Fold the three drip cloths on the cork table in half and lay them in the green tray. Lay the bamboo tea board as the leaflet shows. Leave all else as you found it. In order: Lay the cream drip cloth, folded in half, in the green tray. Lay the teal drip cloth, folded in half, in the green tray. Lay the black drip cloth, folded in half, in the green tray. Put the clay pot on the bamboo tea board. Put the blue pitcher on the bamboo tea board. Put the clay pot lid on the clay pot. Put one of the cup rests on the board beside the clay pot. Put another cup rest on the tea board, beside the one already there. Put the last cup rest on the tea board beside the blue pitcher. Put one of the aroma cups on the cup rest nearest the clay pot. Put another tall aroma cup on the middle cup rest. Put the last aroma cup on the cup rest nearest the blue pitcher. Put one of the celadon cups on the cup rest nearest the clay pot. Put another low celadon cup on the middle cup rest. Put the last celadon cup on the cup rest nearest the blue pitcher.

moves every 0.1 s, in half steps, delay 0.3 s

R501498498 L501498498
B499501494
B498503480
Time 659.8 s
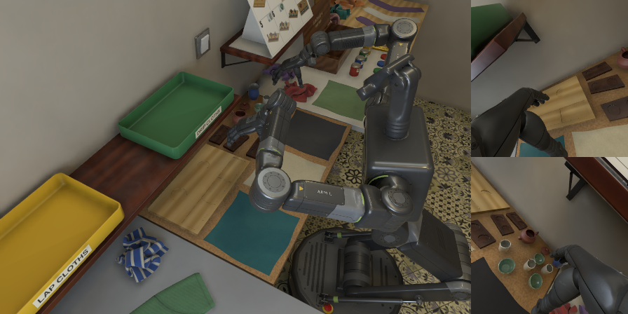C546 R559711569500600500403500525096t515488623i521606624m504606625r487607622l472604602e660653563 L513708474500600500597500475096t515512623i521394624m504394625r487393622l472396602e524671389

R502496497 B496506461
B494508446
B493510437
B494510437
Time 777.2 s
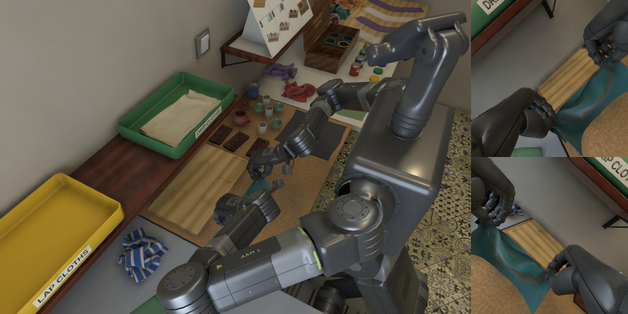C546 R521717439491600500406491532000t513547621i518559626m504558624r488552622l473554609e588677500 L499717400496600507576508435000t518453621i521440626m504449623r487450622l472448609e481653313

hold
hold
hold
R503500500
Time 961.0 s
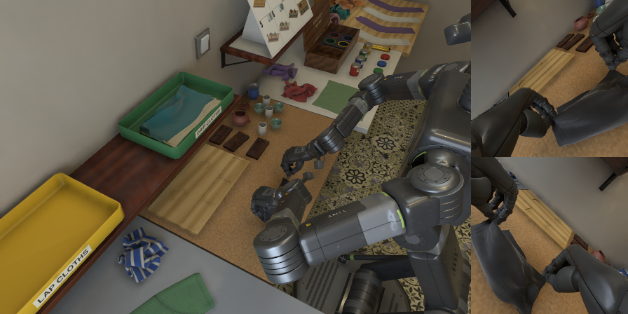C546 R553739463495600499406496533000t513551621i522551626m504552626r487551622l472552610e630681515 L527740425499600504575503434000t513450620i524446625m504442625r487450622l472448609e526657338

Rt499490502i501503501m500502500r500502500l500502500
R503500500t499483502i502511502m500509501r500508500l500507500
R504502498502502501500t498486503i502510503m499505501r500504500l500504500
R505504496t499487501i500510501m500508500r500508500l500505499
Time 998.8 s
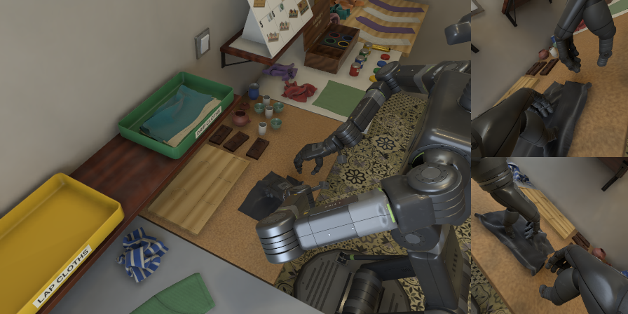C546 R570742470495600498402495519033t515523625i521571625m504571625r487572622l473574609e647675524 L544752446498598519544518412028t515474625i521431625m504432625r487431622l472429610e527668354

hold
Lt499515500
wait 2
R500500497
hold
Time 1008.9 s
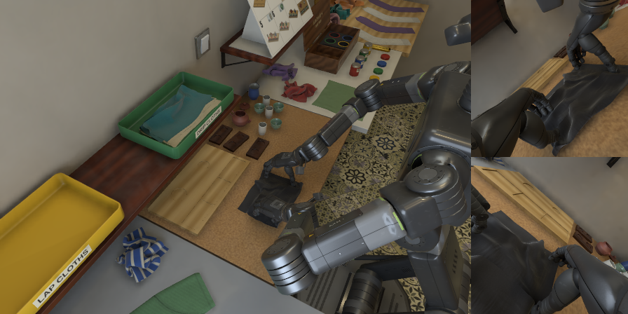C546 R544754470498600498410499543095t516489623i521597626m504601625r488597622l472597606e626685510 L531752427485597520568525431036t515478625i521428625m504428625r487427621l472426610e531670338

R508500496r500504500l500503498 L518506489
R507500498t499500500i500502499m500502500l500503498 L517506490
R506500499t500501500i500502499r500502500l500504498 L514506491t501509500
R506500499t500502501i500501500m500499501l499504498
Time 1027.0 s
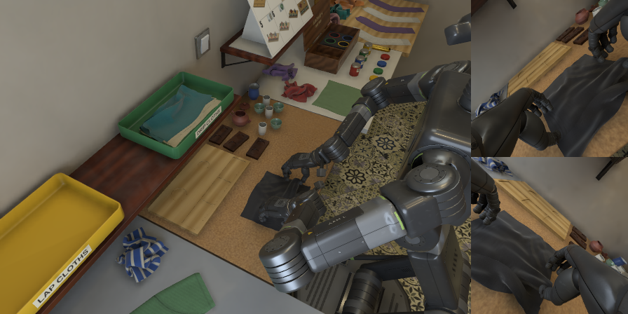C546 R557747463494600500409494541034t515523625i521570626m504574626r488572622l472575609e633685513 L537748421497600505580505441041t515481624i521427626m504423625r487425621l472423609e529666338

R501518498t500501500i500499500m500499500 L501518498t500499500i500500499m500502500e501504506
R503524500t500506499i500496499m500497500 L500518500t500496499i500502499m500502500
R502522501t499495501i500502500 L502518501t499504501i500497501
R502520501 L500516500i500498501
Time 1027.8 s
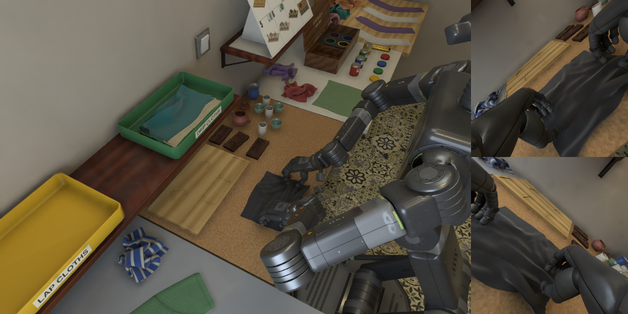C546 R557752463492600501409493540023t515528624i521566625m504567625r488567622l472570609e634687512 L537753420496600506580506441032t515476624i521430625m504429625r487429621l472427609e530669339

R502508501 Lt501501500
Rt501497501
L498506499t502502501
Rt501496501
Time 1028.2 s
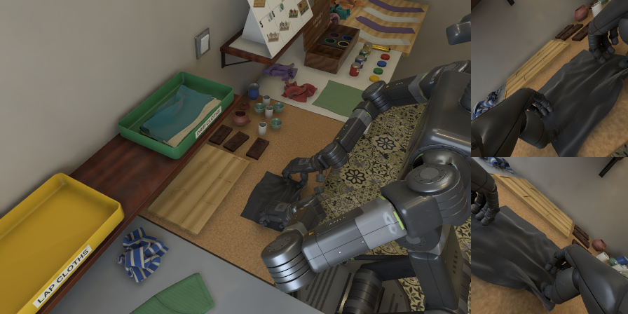C546 R557753463492600501409493540024t514528624i521567625m504567625r488567622l472570609e634687511 L537753420496600506580506441032t514476624i521430625m504429625r487429621l472427609e530669339

Lt502503501
hold
Rt501501500r500497500l500496500 Lt501499500i500501500r500504500l500504500
Rt501506499i500498500r500495500l500495500 L500506500t501494499i500504499m500501500r500506500l500506500
R500510503t502512497i500495499m500497499 L499506502502500501500t502486497i500508498m500503499
R498508503500500503500t502520494i500491498m500495499 L496506502502500504500t503476493i500512497m500506498
Rt504527490i500487496m500493498l500499500 L492506504t504468487i499515495m500509497
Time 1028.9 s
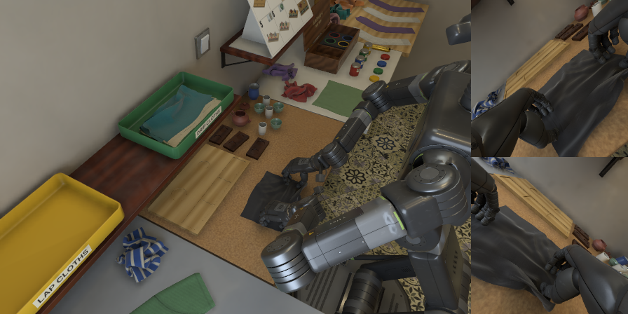C546 R557753463492600501409493540024t514528624i521567625m504567625r488566622l472568609e634687511 L537753420497600506580506441032t515476624i521430625m504429625r487431621l472429609e530669339

R496504502m500494499r500499500l500498500 L494502505502500504500t503476489i499513496m500508498r500502500l500502500
R499500502502500501500t501511496i500492498m500495499r500497500l500497500 L496498505t502485494i500510497m500507499r500503500l500504500
R499500502503500502500t500505499i500494499r500496500l500496500 L498498503503500502500t502491497i500512497r500504500l500504500
R499502502t500503500 L498498503t501492497i500511497m500504500r500505500l500505500
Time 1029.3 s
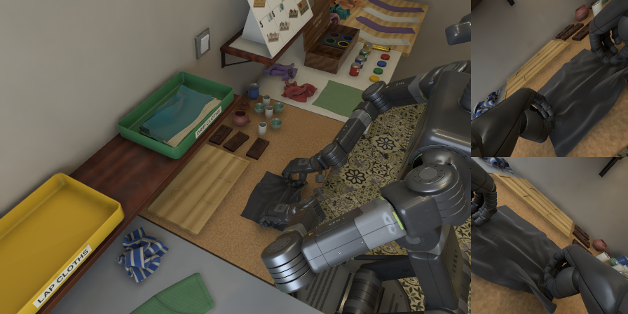C546 R556754463491600501409492540000t517549618i521557623m504562623r488563622l472565609e634688511 L536754421495600506580508441000t517452617i521441622m504437622r487435621l472432609e531670339

R499502502500502503500t500499501i499496499m500499501r500497500l500497500 L498498503t501495498i499510497r500505500l500505500
R499500502t500498501 L498498503502500501500t500498501i499508498m500501501r500504500
R499500502t500493503i499500500m500501501r500501500l500501500 L498500503t500503502i499506498r500503500l500503500
Rt500487504i500503501m500503501r500503500l500503500 Lt500506504i500504499m500499502r500503500l500503500
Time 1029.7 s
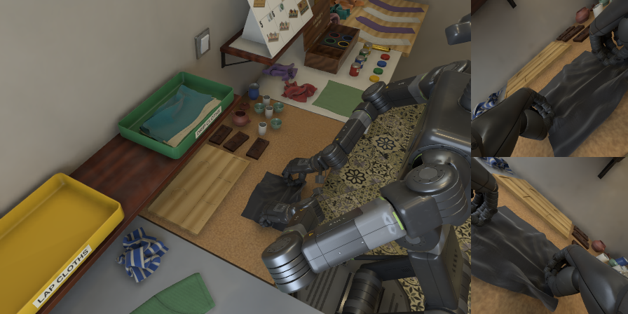C546 R556754464490599502409490540000t516549619i521557624m504558623r488559622l472561609e634688511 L535754422494599508580510441000t517448616i521443624m504442622r487440621l472438609e531670339

Rt500485505i501504502m499504502r500504500l500504500 Lt500507504r500503500
Rt499487504i501505502m499505503 Lt500509504i500502500m500498501
Rt499488504i500502501 L500500500t500508503i500501500m500498501l501501500
Rt499487503 Lt500506502r500501500
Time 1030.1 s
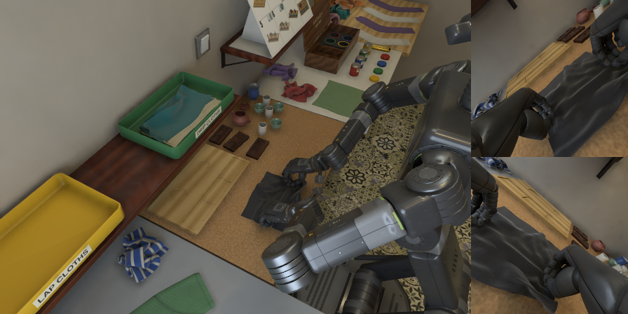C546 R556754464489599502409489541001t516543621i520558624m504558624r488560622l472562609e634688511 L535754422493599509580511441000t515451619i521443624m504443624r487444621l472442609e531670339

Rt499487503 Lt500505502i500499501l500501500
Rt499486503 Lt500506502
Rt499486503m500501500 Lm500498501
Rt499485502m500500499 Lm500499501
Rt500485502
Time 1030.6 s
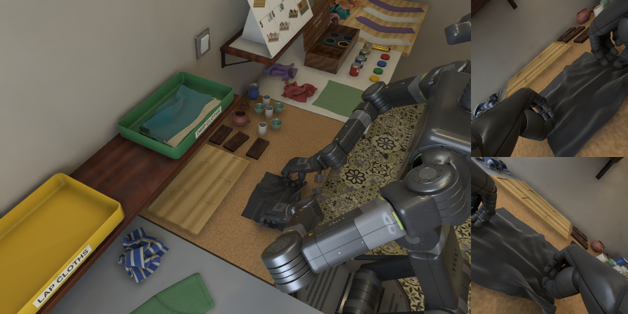C546 R555753464489599502409489541009t515537623i521561626m504562626r488562622l472564609e634688511 L535754422493599509580511441000t515457622i521444625m504442624r487446621l472444609e531670339

Rt500485502m500499499 Lt500506502
hold
Ll500501500
Rt499487502
Rt500493501i500498499r500498500l501498500
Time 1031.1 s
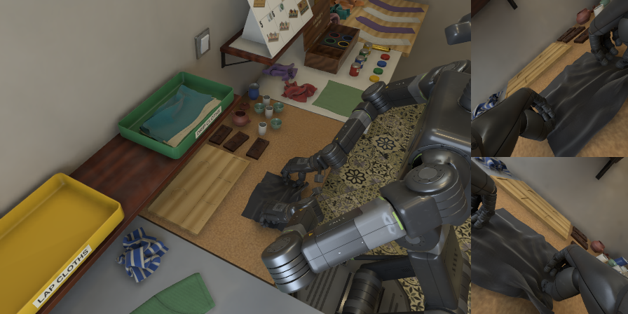C546 R555753464489599502409489541013t515533624i521561626m504562625r488562622l472564609e634688511 L534754422493599509580511441000t515458622i521444625m504442624r487446621l472444609e531670339

R506506499t500502500i500496499m500499500r500494500l501494500 L501498498i500498500l500499500
R506500499t501507498i500494498m501498499 L501494498t500507502i500497500m500498501r500497500l500496500
R503490500i500496499r500497500l500497500 L500486500t500509502i500495501m500496501r500492500l500493500
R499478502t500501500i500501500m501500500r500502500l500502500 L500478500t500508501i500495500r500491500l501493500
R499472502t499494502i500506501m500503501r500506500l500506500e492486511 L499472502i500496500m500497500l500493500e492484501
R499472502t499493502i500507501r500507500l500507500e492486511 L500476500t500503500
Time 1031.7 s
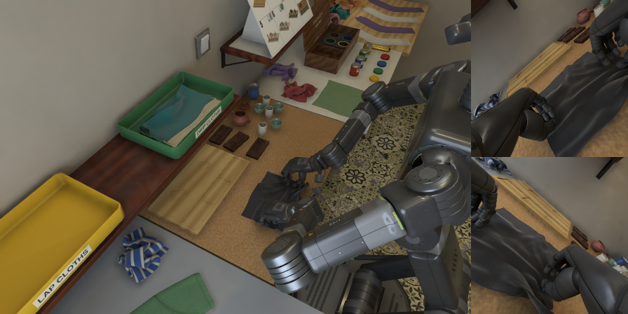C546 R555753464490599502409490541009t515535623i521558625m504561625r488557622l473559609e634688511 L534753422493599509580511441004t515461623i521442625m504441625r487446621l472444609e531670339

R502476501t499493501i500506501m499504501r500507500l500507500 L503480500t500503500i500498500m500498500r500497500l500496500
R506478499500500497500 L507484498498500499500t500502500m500498500r500498500
R511480496499500494500t500496500i500504500m500504500r500504500l500504500 L513484492497500498500t500503500i500497500m500497500r500497500l500497500
R515480494498500493500 L521486488497500498500i500498500
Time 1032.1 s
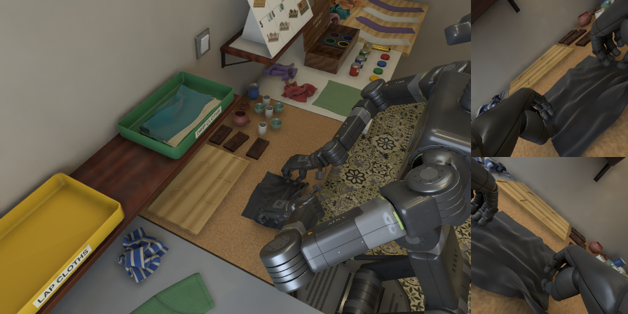C546 R555749464489599502409490541013t515533624i521561625m504562625r488561622l473563609e633686512 L534749422493599509580511441017t515469624i521437625m504437625r487437621l472435609e529667338

R518482493496500495500t500496500i500503500m500503500r500503500l500503500 L525490486497498498500t500503500i500497500m500498500r500498500l500498500
R520486493496502495500 L528494486498500496500
R524492491t500497500i500503500m500503500r500503500l500503500 L528496483498500496500t500502500i500498500m500498500r500498500l500498500
R526496489498500496500 L528496483
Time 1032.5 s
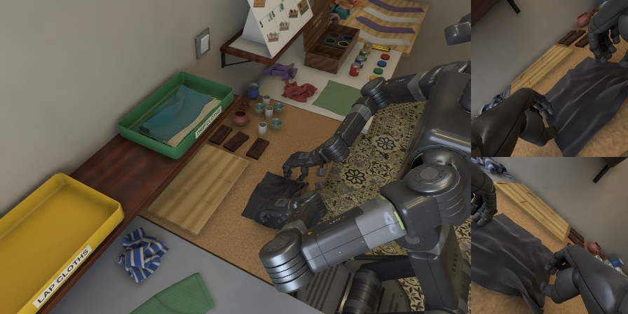C546 R557745463492600501409493541023t515528624i521566625m504566625r488567622l473569609e633685513 L536746421494600507580509441022t515472624i521435625m504434625r487434621l472432609e529666337

R528500489t500497500i500503500m500503500r500503500l500503500 L526500485t500502500i500498500m500497500r500497500l500497500
R530500487 L528502486e504506498
R530504487t500497500i500503500m500503500r500502500l500503500 L526504485t500503500i500497500m500497500r500498500l500498500
R525504486m500502500 L524504488i500498500
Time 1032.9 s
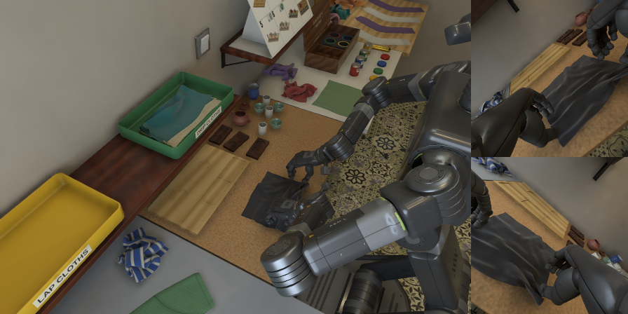C546 R561744462495600499409496542029t515525624i521569625m504569625r488570622l472572609e634685514 L542746418496600506581506441027t515474624i521432625m504432626r487432621l472430609e530667335

R520504490t501498500i500502500m500502500r500502500 L518506489t500502500i500498500r500498500l500498500
R513506492 L510508493r500499500
R507510498e498500499 L505510496
R503516500 L500512500
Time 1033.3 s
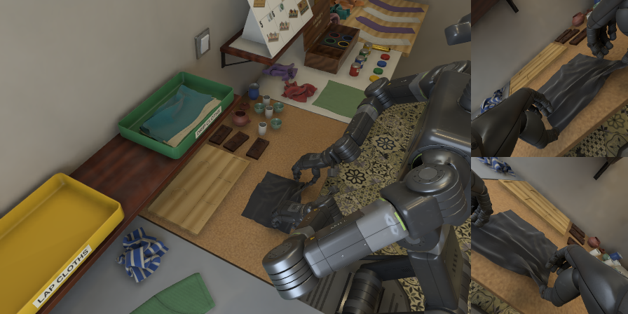C546 R566744459496600499409496542035t514522624i521572625m504572625r488572622l472575610e637686514 L547746415497600506581506441032t515476624i521430625m504429626r487429621l472428609e531668335

R500520500 L500514500
R500524500 L500516500
R500526500 L502518501
R502526501 L502516501
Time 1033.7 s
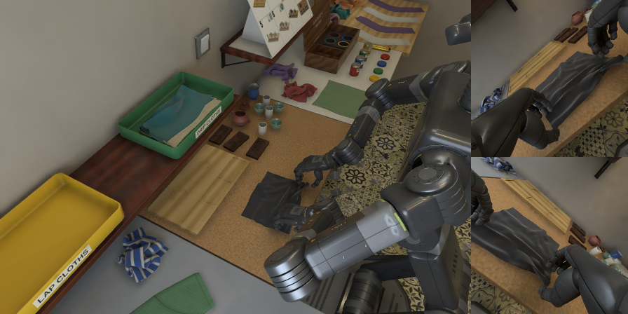C546 R568746458496600499409496542037t515521624i521573625m504573625r488574622l472575610e638686514 L548749414497600506581506441033t515477624i521429625m504429626r487428621l472426609e532670334

R501522498 L500514500
R502518501 L500510500
R500510500 L500506500
hold
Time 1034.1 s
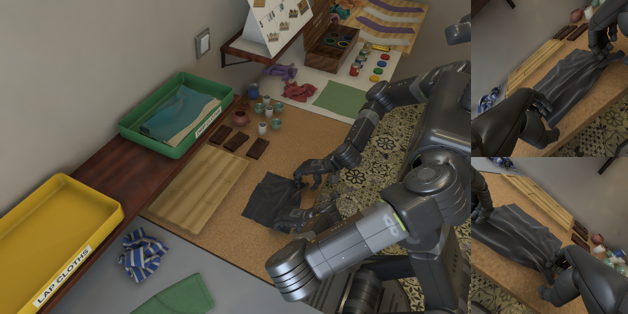C546 R568751458496600499409497542037t515521624i521573625m504573625r488574622l472575610e638688512 L548752414497600506581506441033t515477624i521429625m504429626r487428621l472426609e533672335

hold
Rt500499501
Lt501501501
hold
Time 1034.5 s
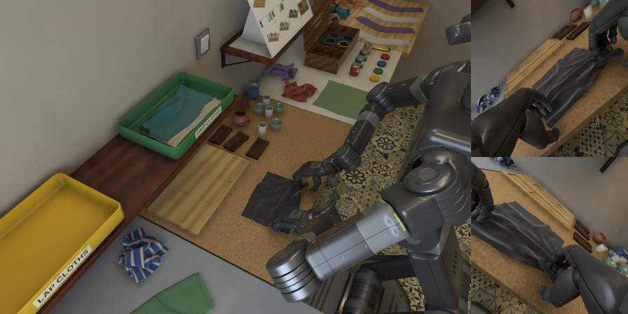C546 R568753458496600499409497542037t515521624i521573625m504573625r488574622l472575610e639689511 L548753414497600506581506441033t514477624i521429625m504429626r487428621l472426609e533672335

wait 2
Lt502502500
Rt500501500i500499500m500499500r500499499l500499500 Lt501500500i500501500m500501500r500501500l500501500
R503506502 L501504498
R504506501502500501500i501500500r500495500l500496500 Li500499500r500504500l500505500
R506506499t501510498i500496499m500498499r500494500l500495500 L504504498500500503500t501492498i500504499m500503499r500505500l500506500
R506504499t501518496i500491498m500495499 L505504496502500504500t502483496i500508498m500505498r500505500
R507504500502500504500t503529491i499485497m500492498 L505504496t503472491i499515497m500508498e500502500
R504504501m500493498r500498500l500498500 Lt503476492i499512497m500507498r500502500l500501500
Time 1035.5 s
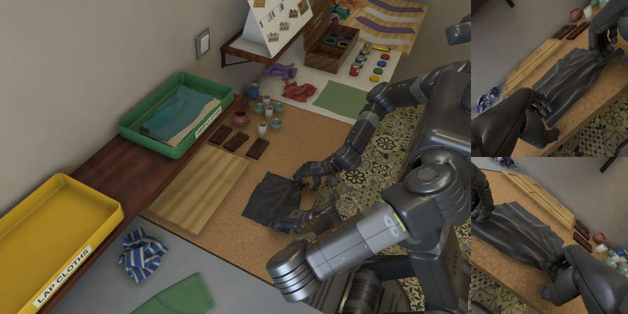C546 R568753458495600499409496542035t515522624i521572625m504572625r488571622l472573610e639689512 L548753414497600506580506441032t514476624i521429625m504430625r487431621l472429609e533672335

Rt502521491i499487496m500492498r500496500l500496500 L501500498502500501500t503478490i499513496m500508498r500503500l500503500
R504500498t502514494i500489497m500492499r500495500l500495500 L504500498t502485493i500511496m500507498r500504500l500505500
R506500499500498500500i500488496r500495500l500495500 Lt501488495i500510497r500504500
Rt501510496i500489497r500496500l500495500 L504498498t501491497i500510498m500504500r500504500l500504500
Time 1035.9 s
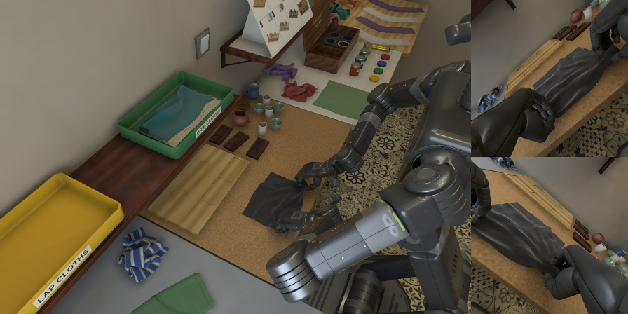C546 R569754458494600500409494542001t517547618i521561623m504565623r488566621l472569610e640690511 L549754413495600507580508441000t517454618i520440623m504437623r487435621l472433609e533673335

R503500500t500505499i499490498r500496500l500496500 Lt500496500i500507499m500502501r500504500l500503500
Rt499499501i500493499m500498500l500497500 Lt499501501i500506499m500501501r500504500l500503500
Rt499496502i500495499r500497500l501497500 L500500500t499503502i500504499r500503500l501503500
Rt499494503i500496500m500499501 Lt499505503i500503500m500500501r500503500l501503500
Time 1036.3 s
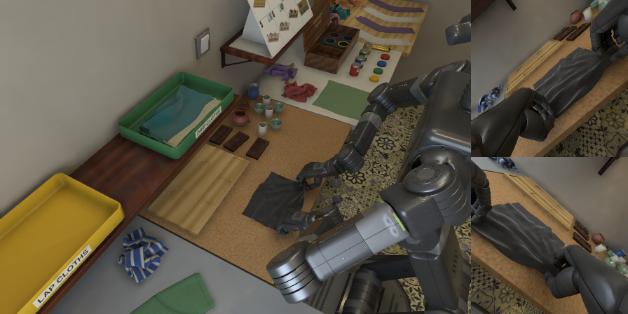C546 R570754458493600500409494541000t517548618i521561624m504561624r488561621l472563610e640690511 L549754413495600508580509441000t517453619i521440624m504442623r487440622l472438609e534673335

Rt499494503i500498500r500498500 Lt499506503i500502500
Rt499494502m500500501l500499500 Lt499505502l500502500
Rt499496502r500498500l500498500 Lm500500501r500502500l500502500
Rt500497501 Lt499503501
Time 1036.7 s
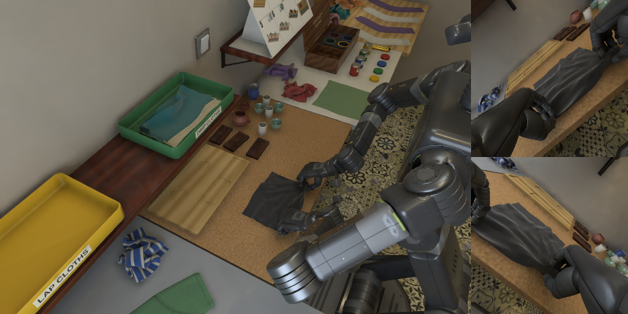C546 R570754458493600500409494541002t516543621i521559625m504560624r488557621l473559610e640690511 L549754413495600508580509441000t516457622i521442625m504442624r487444622l473442609e534673334

Rt500498501i500501500 Li500499501
Rt500501500i500499500m500499500 Lt500499500i500501500
Rt501506498i500496499m500497499 Lm500500501
Rt501512496i500493498m500496499 L501502498t500495498i500503499m500502500l500501500
Rt501512496i499493498m500496499r500499500l500499500 Lt501490496i500506498m500503499r500501500
Lt501487495i500507498m500504499
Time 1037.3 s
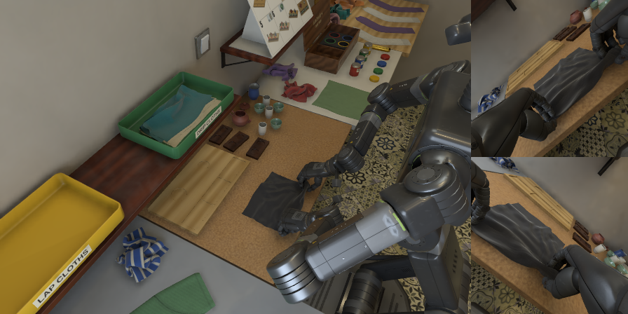C546 R570754458493600500409494541006t515539623i521559625m504560625r488555621l473557610e640690511 L549753413495600508580509441004t516461623i521442625m504443624r487446622l473444609e534673334

Ri499493498 L501502498500500500500t501489496
Rt501510496m501497499r500499500l500499500
Ri500492497m501496499 Li499507497l500501500
Lt501490496m500503499r500501500
hold
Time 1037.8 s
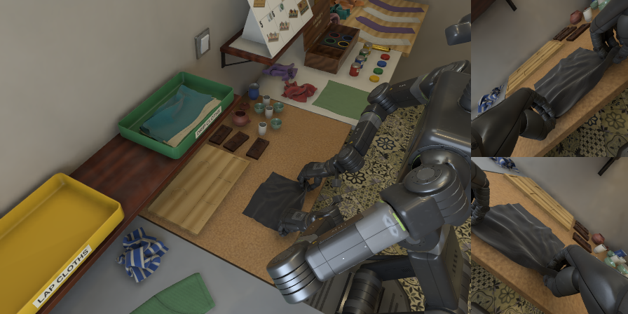C546 R570754457493600500409494541000t516543622i520557625m504557624r488554621l473556610e640690511 L549753413494600508580509441000t516457622i522443625m504445624r487447622l473445609e534673334

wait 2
R500494500 L501494498
R500486500e494492505 L500484500
R499474502r500499500l500499500e491488508 L496472502
R495466504 L494464505
R491462506502498501500 L490464507500504500500
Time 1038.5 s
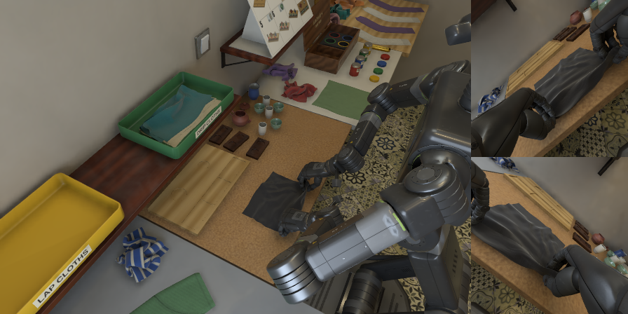C546 R570753457494600500409494541000t516543622i521557625m504557624r488554621l473556610e640690511 L549753413494600508580509441000t516456622i521443625m504445624r487448622l473446609e534673334

R488464506500496500500 L487464510498506499500
R487466508500494500500 L483466512498506499500
R483468510500494500500 L479468514498506499500
R479468512502494501500 L476470515498506499500e485470504
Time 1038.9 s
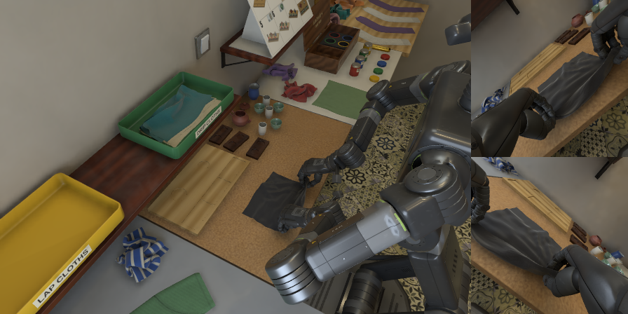C546 R569748458494600500409494540000t516543622i521557625m505556624r488553621l472555610e639687513 L548747414494600508580509441000t516456622i521443625m504446624r487448622l473446609e532670333

R478468513500494503500 L475470516498506499500e484468505
R478468513499494502500 L475468516500506500500e486470505
R480470513500494500500 L478468516500506500500
R480468510 L479468514
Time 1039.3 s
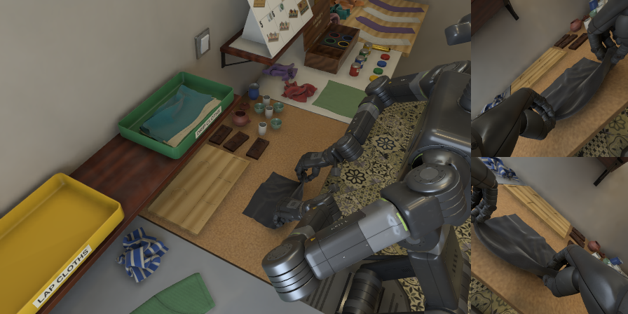C546 R566742460493600500407494537000t516543622i521557625m505556624r488553621l472555610e637684515 L544741416496600507577508437000t516456622i521443625m504446624r487448622l473446609e530665333

R482468511500498500500e486478509 L478468513
R482468511e487478510 L479470512
R480468513e488480509 L478468513
R482470511e488484506 L480468513
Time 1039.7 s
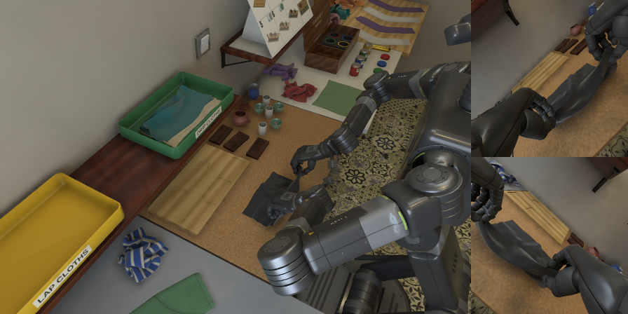C546 R561736462493600500406493533000t516543622i521557625m505556624r488553621l472555610e635680518 L539735419496600507575507434000t516456622i521443625m504446624r487448622l473446609e528659333

R480468513 L480468513
R480470513 L480468513
R480468513 L478468513
R480468513 L478468513500500500500
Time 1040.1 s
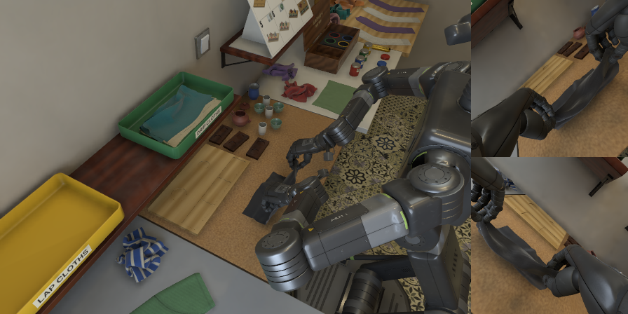C546 R557730464493600500406493533000t516543622i521557625m505556624r488553621l472555610e633676520 L535730422496600507575507434000t516456622i521443625m504446624r487448622l473446609e526655334

R479468512 L479468512
R479468512 L478468513
R480468510 L478468513
R480468513 L479468514
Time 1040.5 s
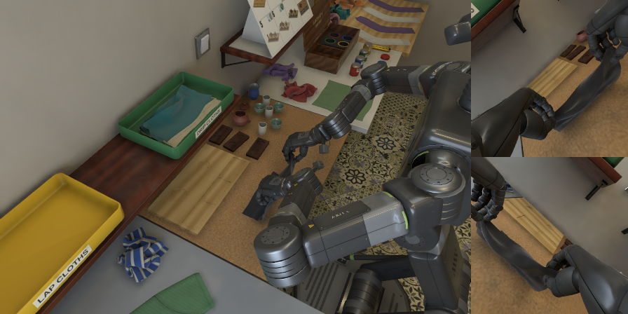C546 R553724467493600500406493533000t516543622i521557625m505556624r488553621l472555610e631673521 L531724424496600507575507434000t516456622i521443625m504446624r487448622l473446609e525651334

R480470513 L480470513e494476508
R480468513 L479470514e492472507
R482470511 L479470514
R480470513e488478506 L478470513
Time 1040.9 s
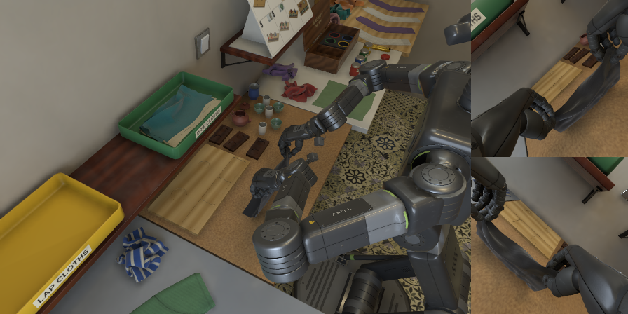C546 R549718469493600500406494533000t516543622i521557625m505556624r488553621l472555610e628670521 L526718427496600507575507434000t516456622i521443625m504446624r487448622l473446609e524647335

R480470513500500503500 L479468512
R479468512 L479468512502500501500
R482470511 L480468513
R480468513 L478470513
